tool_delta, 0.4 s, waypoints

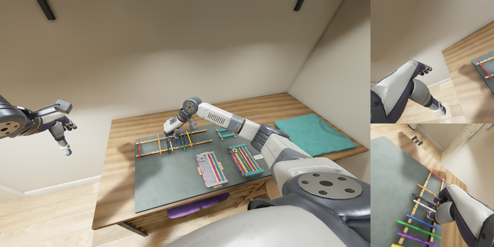R -65 560 437, 1 100 1, -99 1 -17, 1, tips 16 35 125, 16 59 126, 6 44 74, -10 40 66, -21 39 60. L -391 360 284, 0 100 0, 42 0 -91, 96, tips 15 12 123, 21 -106 124, 4 -106 125, -13 -107 122, -28 -104 102. Base. Camera 1429, 0 71 70, 100 0 0

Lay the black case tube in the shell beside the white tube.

R469534514498501498501t500500500i500501500m500500500r500500500l500500500 L500500500500500500500 B500500500
